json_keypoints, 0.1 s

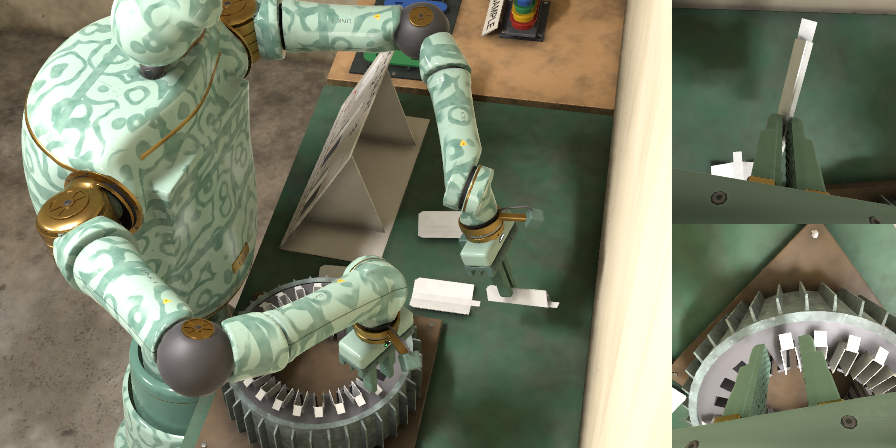R 460 -162 139, -1 1 -100, -38 -93 0, 26. L 587 97 104, 35 -5 -93, -9 -100 2, 5. Base. Camera 824 -1024 1448, -30 63 -72, 93 37 -6
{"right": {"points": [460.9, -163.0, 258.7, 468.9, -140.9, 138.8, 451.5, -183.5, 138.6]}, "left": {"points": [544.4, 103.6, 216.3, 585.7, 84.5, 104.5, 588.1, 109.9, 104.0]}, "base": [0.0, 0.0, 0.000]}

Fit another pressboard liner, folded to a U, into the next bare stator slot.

{"right": {"points": [460.6, -162.9, 258.6, 468.7, -140.8, 138.7, 451.3, -183.4, 138.5]}, "left": {"points": [523.9, 87.2, 226.7, 579.5, 64.4, 122.1, 583.3, 88.7, 121.7]}}
